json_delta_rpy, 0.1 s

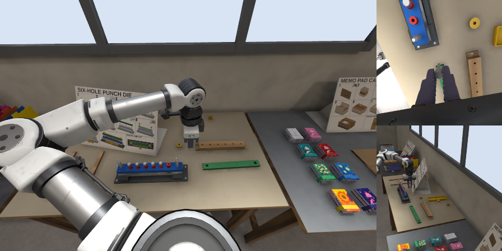R 594 -21 175, 1 0 -100, 100 1 1, 12. Base. Camera 251 -2 612, 71 -2 -71, -3 -100 0

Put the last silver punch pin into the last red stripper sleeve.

{"arm": {"position": {"x": -8.5, "y": 20.9, "z": 2.0}, "grip": 0.00}}
